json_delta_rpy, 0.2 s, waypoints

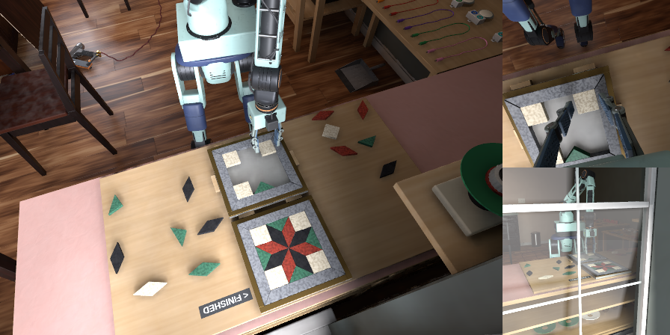R 395 123 56, 0 0 -100, -18 98 0, 59. Base. Camera 960 16 870, -51 5 -86, 16 99 -4

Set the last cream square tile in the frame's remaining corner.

{"arm": {"position": {"x": -4.4, "y": 31.1, "z": 16.4}, "rotation": {"roll": 0.1, "pitch": -0.1, "yaw": 7.0}}, "base": {"forward": -0.1, "left": 0.2, "turn_left": 0.0}}
